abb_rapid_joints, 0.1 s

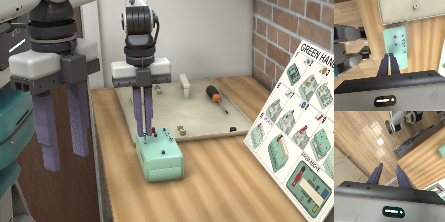R joints 148 74 -123 123 -65 102 -101, 323 -331 236, 0 0 -100, 52 85 0, 49. L joints 105 28 -105 112 100 -78 5, 392 85 98, 0 0 -100, 97 25 0, 8. Torso joints 380. Base. Camera 529 -1031 574, -7 93 -36, 100 6 -3
T_ROB_R: MoveAbsJ [148.1,73.7,-122.6,123.4,-64.7,101.9,-100.7], vmax, fine, tool0;
T_ROB_R: g_MoveTo 48.9;
T_ROB_L: MoveAbsJ [105.4,28.4,-104.9,111.7,99.9,-78.4,4.8], vmax, fine, tool0;
T_ROB_L: g_MoveTo 7.8;
Set_torso [379.6];
Set_base [0.0,0.0,0.0];

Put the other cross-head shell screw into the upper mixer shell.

T_ROB_R: MoveAbsJ [148.1,73.9,-122.7,123.4,-64.7,101.9,-100.7], vmax, fine, tool0;
T_ROB_L: MoveAbsJ [104.8,28.6,-105.2,111.9,99.1,-77.9,5.0], vmax, fine, tool0;
T_ROB_L: g_MoveTo 0.0;
